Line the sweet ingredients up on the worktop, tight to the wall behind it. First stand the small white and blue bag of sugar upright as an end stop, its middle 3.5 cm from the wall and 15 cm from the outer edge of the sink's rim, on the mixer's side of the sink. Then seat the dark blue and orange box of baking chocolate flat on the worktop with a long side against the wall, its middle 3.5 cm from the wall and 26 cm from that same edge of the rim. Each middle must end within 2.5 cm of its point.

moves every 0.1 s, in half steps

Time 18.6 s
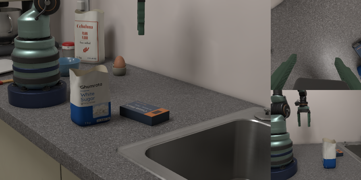C517 R503556591499600500502500400080

hold
R493502486500496500500
R481504463500490500500
R467508436500486500500
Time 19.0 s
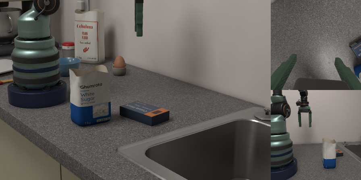C517 R500556585499600500507500400080

R456510413500480500500
R450512402500476500500
R449512398500476500500
R446512397500476500500
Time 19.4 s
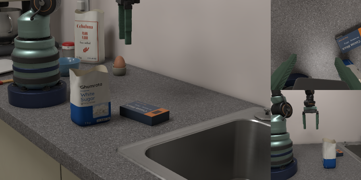C517 R490559565500600500523500403080

R446512397500476500500
R448512397500476500500
R448512397500476500500
R448512397500474500500
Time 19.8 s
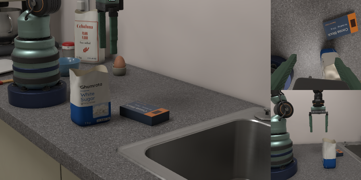C517 R479561544500600500540500408080

R447512399500476500500
R454510409500478500500
R465508430500484500500
R478506457500490500500
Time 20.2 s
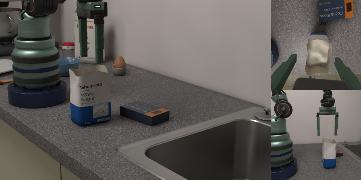C517 R470563527499600501552501415080

R493502481
hold
hold
R500502500
R500520500
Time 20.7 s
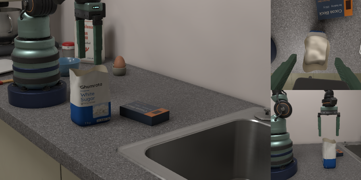C517 R470564526500600500553500415080

R500540500
R500556500
R500564500
R499568498499498498500
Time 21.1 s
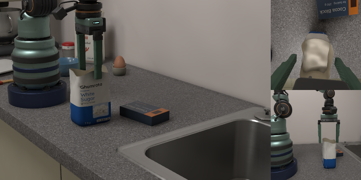C517 R470574526499600501553501415080

R499566498
R499556498
R502544499
R502524499
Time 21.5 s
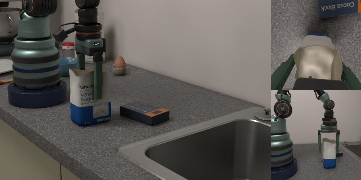C517 R469586525500600500554500416080

R500508500
hold
R500500500
R500500500500500500493
hold
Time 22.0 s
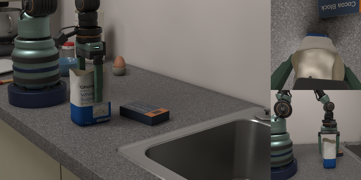C517 R470588525500600500554500416080

hold
R500500500500500500493
hold
R500500500500500500493
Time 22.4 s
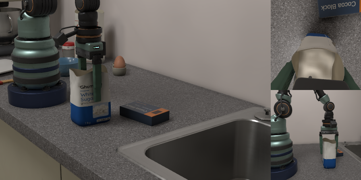C517 R469588526500600500554500416066

hold
R500500500500500500493
hold
R500500500499500498493
R500498500499500498504
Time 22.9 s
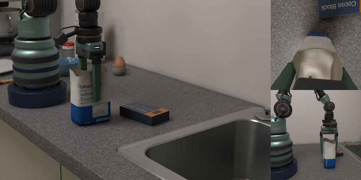C517 R469588526500600500554501416062

R500486500
R500470500
R504460498
R502458499
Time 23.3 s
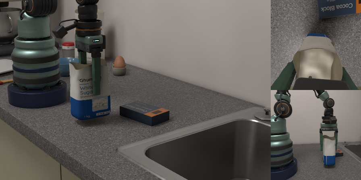C517 R469583526500600500554500416062

R502470499
hold
hold
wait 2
R519488511500510500500
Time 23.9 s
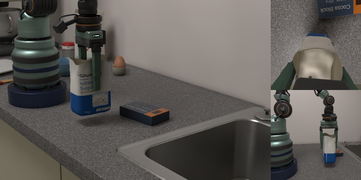C517 R470580526500600500554500416062

R539480525500520500500
R561474536500528500500
R572474544500534500500
R578480548500538500500
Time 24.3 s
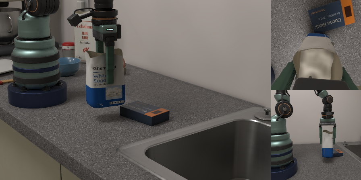C517 R481577533500600500536500407062

R576488549500540500500
R578492548499540498500
R578492548499540498500
R575492547500538500500
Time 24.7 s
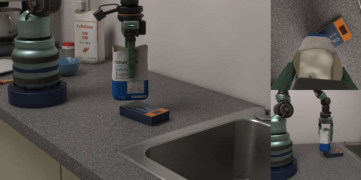C517 R497576543500600500508500400062

R575494547500538500500
R577494546499538498500
R577494546499540498500
R575492547500540500500
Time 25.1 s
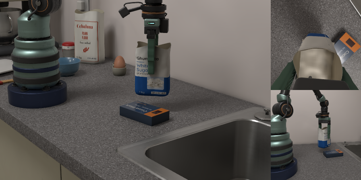C517 R513576553500600500480500402062

R575492547500538500500
R577494546499538498500
R577494546499540498500
R578492548499540498500
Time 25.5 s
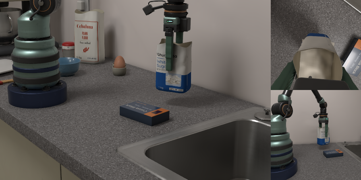C517 R528576562499600500453500412062

R578492548499540498500
R575494547501538497500
R577494546501538497500
R574500543499534498500
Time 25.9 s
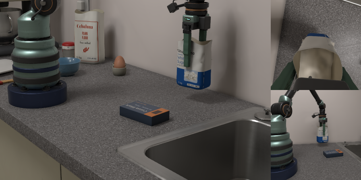C517 R542576571499600500433500426062

R568506542499530498500
R550518533499520498500
R531528520
R513534509
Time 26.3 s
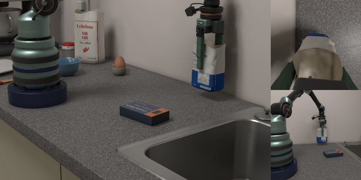C517 R555581579500600500420500440062

R508532503
R504522500
R503516501500500500518
hold
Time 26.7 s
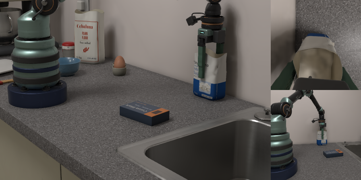C517 R556588580500600500420500440062

hold
hold
hold
R497502499
hold
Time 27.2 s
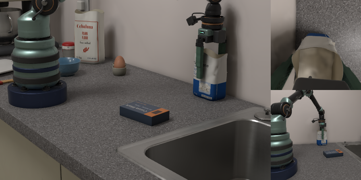C517 R556588580500600500420500440080

hold
hold
R498468501
R498432501
R500410500
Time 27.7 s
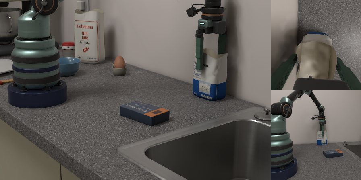C517 R556578580500600500420500440080

R499406498
R496422497
R492446493
R471468479
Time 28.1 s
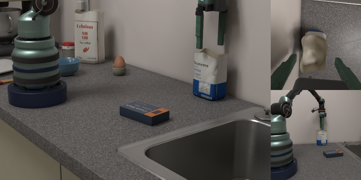C517 R555564579500600500420500440080

R449484461
R431496448
R424508442
R433522451
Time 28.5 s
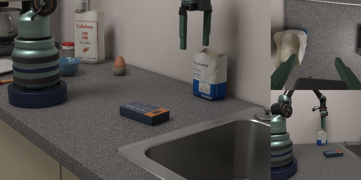C517 R540564568500600500420500440080

R450536463
R474564480
R492590493
R501598502
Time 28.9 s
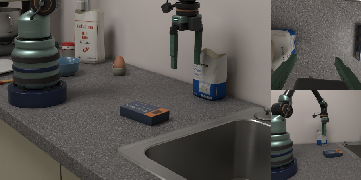C517 R535579564500600500420500440080

R504592504
R506590504
R506584504
R511566508
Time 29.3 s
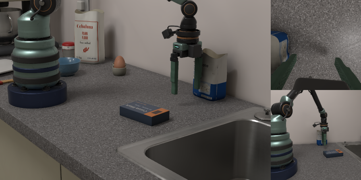C517 R536597565499600500420500440080

R515540512
R522520516
R526506520
R529500521
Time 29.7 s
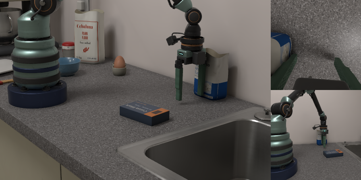C517 R540601568499600500420499440078

R531498522
R524498517
R522498516
R514500511
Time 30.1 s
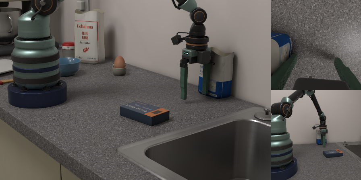C517 R544601571499600500420499440078

hold
hold
hold
R491496491
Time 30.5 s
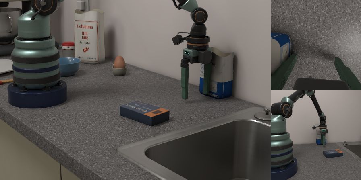C517 R544601571500600500420500440080

R477496480
R464494469500498500500
R460490462500496500500
R450486449500494500500
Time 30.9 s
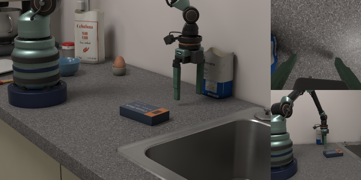C517 R537599564500600500421500438080

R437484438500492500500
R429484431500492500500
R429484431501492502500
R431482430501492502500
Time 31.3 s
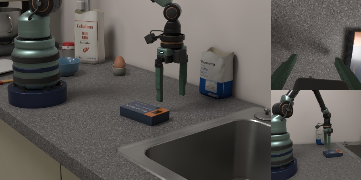C517 R522596550500600500425500434080

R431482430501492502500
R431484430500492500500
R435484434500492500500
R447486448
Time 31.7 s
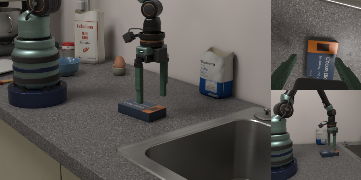C517 R508592536501600500429500430080

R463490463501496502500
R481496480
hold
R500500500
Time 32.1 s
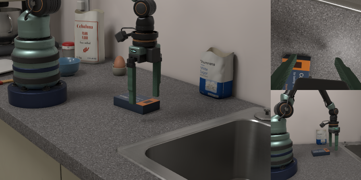C517 R505591532500600500430500429080

hold
R500500504
R495500525
R488500551
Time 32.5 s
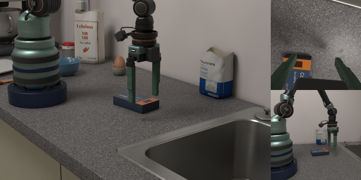C517 R504591536500600500430500429080

R482500579500502500500
R480500593
R481500581500502500500
R486502561
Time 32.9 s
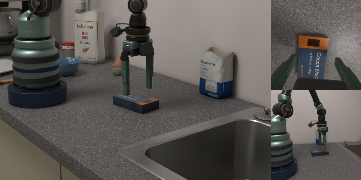C517 R500591553500600500429500429080

R492502533
hold
hold
hold
R500522500
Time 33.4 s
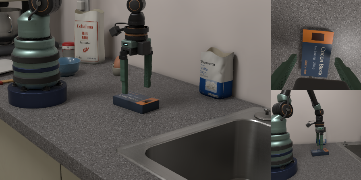C517 R499592555500600500429500430080

R500544500
R500552500
R502546499
R500528500
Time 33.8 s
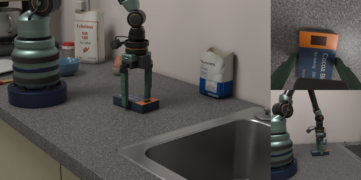C517 R499602555500600500429500430080

hold
hold
hold
R500500500500500500496
hold
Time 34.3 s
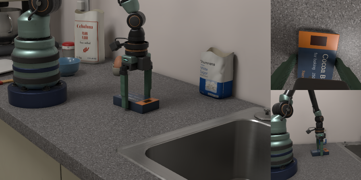C517 R499602555500600500429500430076

hold
R500500500500500500496
hold
R500500500500500500496
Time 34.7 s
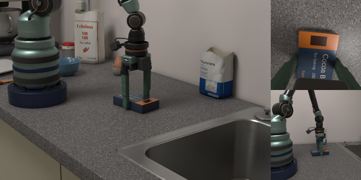C517 R499602555500600500429500430070

hold
R500500500500500500496
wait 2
R500492500
R500478500
R500468500
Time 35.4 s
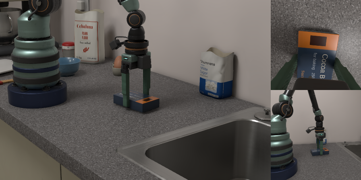C517 R499600555500600500429500430070

R500466500
R500472500
hold
hold
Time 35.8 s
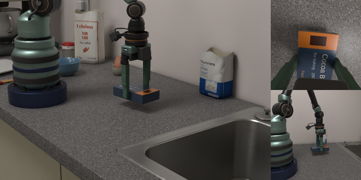C517 R499595555500600500429500430070

hold
R516498519500502500500
R532498540500504500500
R548498563500504500500
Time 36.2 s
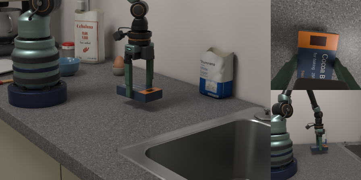C517 R502595559500600500428500431070

R559498576500506500500
R565498584500506500500
R563498585499506498500
R564498586501506497500
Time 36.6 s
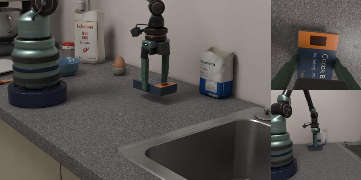C517 R515595576499600500425500434070

R566498586499506498500
R565498584500506500500
R564498582500508500500
R561500577
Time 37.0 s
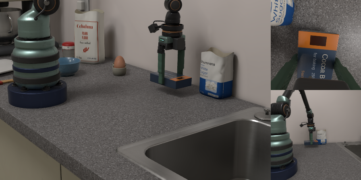C517 R529595594499600500422499437070

R556502566501506497500
R542506539
R529512512
R517522498
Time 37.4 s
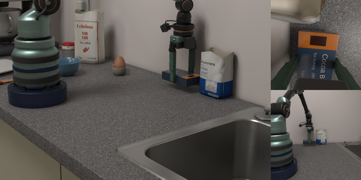C517 R538597603500600500420500440070

R509530495
R503526496
R500516500500500500510
hold
